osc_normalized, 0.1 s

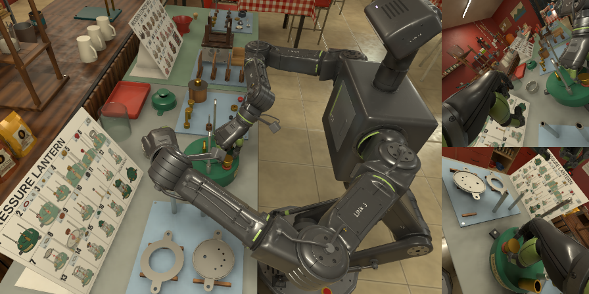R 412 48 102, 2 1 -100, 81 58 2, 19, tips 15 23 124, 15 69 125, 7 45 62, -10 42 56, -22 41 51. L 563 191 245, 14 -34 -93, -37 85 -37, 28, tips 16 -17 107, 16 -76 108, 6 -44 74, -10 -40 66, -21 -39 59. Base. Camera 408 705 808, 3 -71 -71, -99 -9 5

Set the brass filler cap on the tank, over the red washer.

[0.000, -0.001, -0.006, 0.000, 0.000, 0.000, 0.93, 0.000, 0.000, 0.000, 0.000, 0.000, 0.000, 0.000, 0.000, 0.000, 0.000, 0.000, 0.000, 0.000, 0.000, 0.000, 0.000, 0.000, 0.000, 0.000, 0.000, 0.000, 0.42, 0.000, 0.000, 0.000, 0.000, 0.000, 0.000, 0.000, 0.000, 0.000, 0.000, 0.000, 0.000, 0.000, 0.000, 0.000, 0.000, 0.000, 0.000]
